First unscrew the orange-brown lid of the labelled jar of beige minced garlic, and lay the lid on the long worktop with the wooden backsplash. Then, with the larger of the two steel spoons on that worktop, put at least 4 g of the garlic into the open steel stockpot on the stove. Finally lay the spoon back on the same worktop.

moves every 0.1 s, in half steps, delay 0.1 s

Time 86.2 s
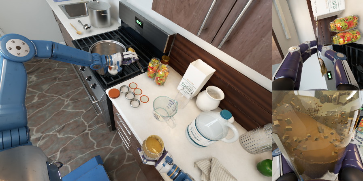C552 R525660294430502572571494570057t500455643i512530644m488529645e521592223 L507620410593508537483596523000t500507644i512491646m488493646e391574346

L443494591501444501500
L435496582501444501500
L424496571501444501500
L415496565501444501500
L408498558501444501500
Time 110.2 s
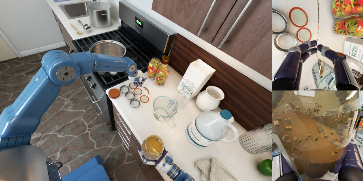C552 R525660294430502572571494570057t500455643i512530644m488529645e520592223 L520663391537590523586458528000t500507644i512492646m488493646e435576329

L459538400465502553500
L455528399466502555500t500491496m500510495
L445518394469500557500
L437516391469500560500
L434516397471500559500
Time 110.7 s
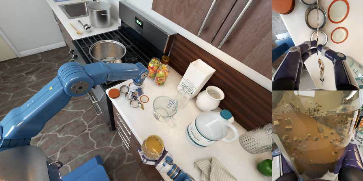C552 R525660294430502572571494570057t500455643i512530644m488529645e520592223 L510671367492600497594509532000t500507644i512492646m488493646e447584323

L438522407474500553500
L447538434481500538500
L458554457488500522500
L467560474493500513500
L475556483
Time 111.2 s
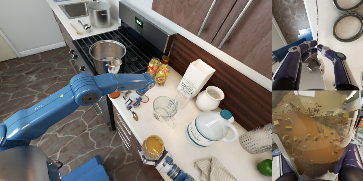C552 R525660294430502572571494570057t500455643i512530644m488529645e521592223 L502677353463591484587540529000t500507644i512492646m488493646e454593320

L479544487
L480530488
L480518488
L480512488t500493497i500505498m500507497
Lt500498499i500502499m500502499
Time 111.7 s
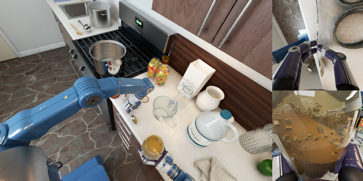C552 R525660294430502572571494570057t500455643i512530644m488529645e521592223 L502685352462591483586542529000t500507644i512492646m488493646e456598321

Lt500501500i500499500m500499500
Lt500503500i500497500m500497500
Lt500505500i500495500m500495500
Lt500514500i500486500m500487500
Lt500516500m500488501
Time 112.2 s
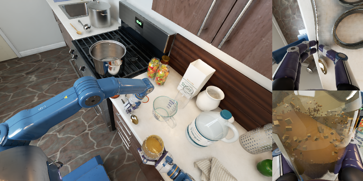C552 R525660294430502572571494570057t500455643i512530644m488529645e521592223 L502685353462591484586541529007t500512645i512487646m488489646e456598321

Lt500510500i500492500
Lt500506501i500498500
Lm500498500
R497496497 Lt500504502
hold
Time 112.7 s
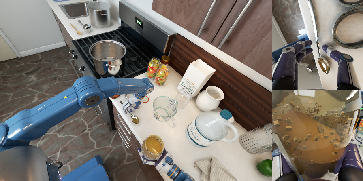C552 R525660294430502572571494570057t500455643i512530644m488529645e521592223 L502685353462591484586541529026t500522644i512478646m488479647e456598321

Lt500505502
hold
hold
Lt500506502
hold
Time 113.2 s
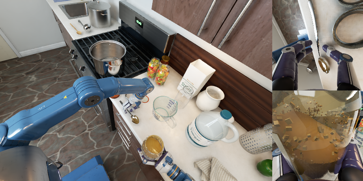C552 R525660294430502572571494570057t500455643i512530644m488529645e521592223 L502685353462591484587541529027t500522645i512478646m488478646e456598321

hold
hold
Lt500506502
hold
hold
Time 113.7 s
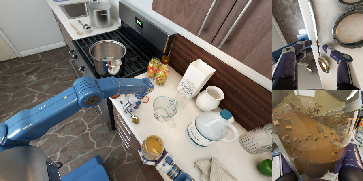C552 R525660294430502572571494570057t500455643i512530644m488529645e521592223 L502684353462591484587541529027t500522645i512478646m488478646e456598321

Lt500507501
hold
hold
Lt500507502
hold
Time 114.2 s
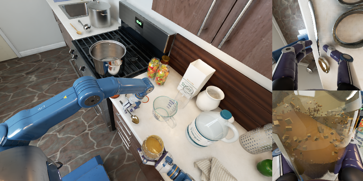C552 R525660294430502572571494570057t500455643i512530644m488529645e521592223 L502684353462591484587541529028t500523645i512478646m488478646e456598321

hold
hold
hold
hold
hold
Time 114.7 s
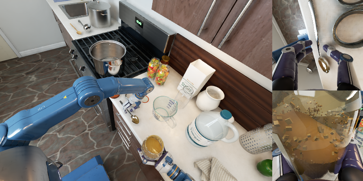C552 R525660294430502572571494570057t500455643i512530644m488529645e521592223 L502684353462591484587541529028t500523645i512478646m488478646e456598321

hold
hold
hold
hold
hold
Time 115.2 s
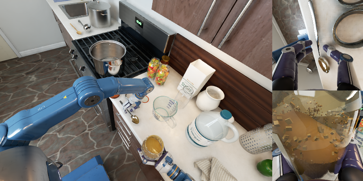C552 R525660294430502572571494570057t500455643i512530644m488529645e521592223 L502684353462591484587541529028t500523645i512478646m488478646e456598321

L480506488
L480498488t500513501i500494500m500494500
L480482488t500513500
L479466487t500511500m500494500
L478446485t500512499i500485500m500485500
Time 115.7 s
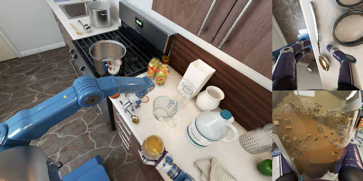C552 R525660294430502572571494570057t500455643i512530644m488529645e521592223 L502681353462591484587541529044t500535646i512473646m488474647e456597320

L478436485t500518499i500475500m500475500
L478432488492508500500t500527499i500466500m500466500
L475438491485518493500t500525500i500469500m500469500
L470448498476530481500
L472456502469544471500t500508499
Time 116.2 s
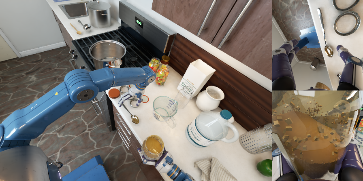C552 R525660294430502572571494570057t500455643i512530644m488529645e521592223 L502663353466592482591537520113t500566646i512436647m488436647e452588319

L472464505465554461500
L473468504465558456500t500501500
L477468502468562450500
L480468500476562446500
L482464498481560443500
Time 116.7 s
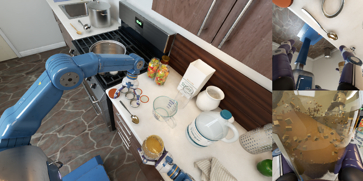C552 R525660294430502572571494570057t500455643i512530644m488529645e521592223 L498654355488593466594500466122t500570646i512431647m488431647e440577324

L483462497484560440500
R493496501 L485462495488560439500
R491498508497502497500 L485462493493560438500
R487498518494504497500 L486462491497556436500
R483498525493506496500 L486462488500554436500
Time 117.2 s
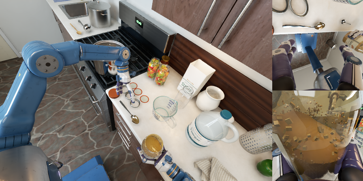C552 R524660295431503572572494569057t500455643i512530644m488529645e520592223 L496646354516588454551453428122t500570646i512431647m488431647e424568328

R478498535492506494500 L486458486504554432500
R475498541492506494500 L488458484510550432500
R474500545489506494500 L486458483514548431500
R472500546489508494500 L488458481517546431500
R474500548489508494500 L488454479521544430500
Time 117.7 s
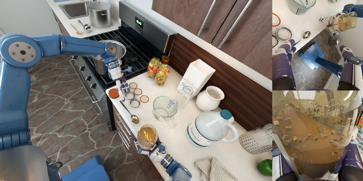C552 R520661306434511575575496566057t500455643i512530644m488529645e514589230 L495635351542573446483448416122t500570646i512431647m488431647e408563331

R474498548490508493500 L489456477522540431500
R472500546489508494500 L492462472522534437500
R471498548490508496500 L498470469521528447500
R472498546490508496500 L505484465515520463500
R475500543492508494500 L511494465509512478500
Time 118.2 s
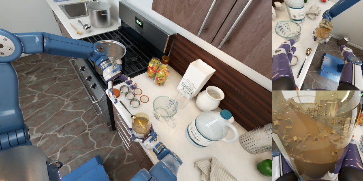C552 R514662319440520578579499561057t500455643i512530644m488529645e505586240 L495626344560556442438486423122t500570646i512431647m488431647e394561333

R478500538492506494500 L512502472
R481498529493506496500 L507502479501500496500
R486494520494504497500
R487494510
R491494503
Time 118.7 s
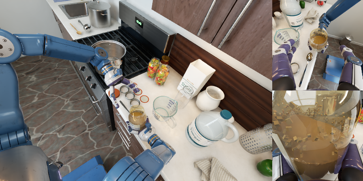C552 R510663328444526579582500558057t500455643i512530644m488529645e497585246 L498627339561553442435493425122t500570646i512431647m488431647e396560330

R493496498
L496498499
hold
hold
hold
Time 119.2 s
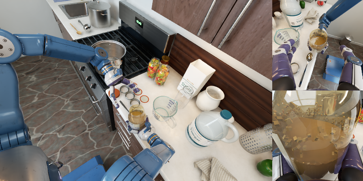C552 R510663328445526579582500557057t500455643i512530644m488529645e496585247 L498627339561553442435493425122t500570646i512431647m488431647e396560330

hold
R493494496 L492496497
hold
hold
R493494498
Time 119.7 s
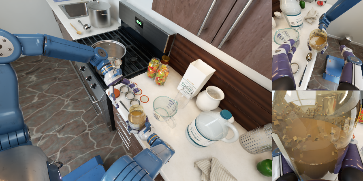C552 R510663328445526579582500557057t500455643i512530644m488529645e496585247 L498627339561553442435493425122t500570646i512431647m488431647e396560330

hold
hold
hold
hold
hold
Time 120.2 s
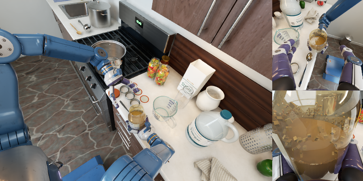C552 R510663328445526579582500557057t500455643i512530644m488529645e496585247 L498627339561553442435493425122t500570646i512431647m488431647e396560330

hold
hold
hold
hold
hold
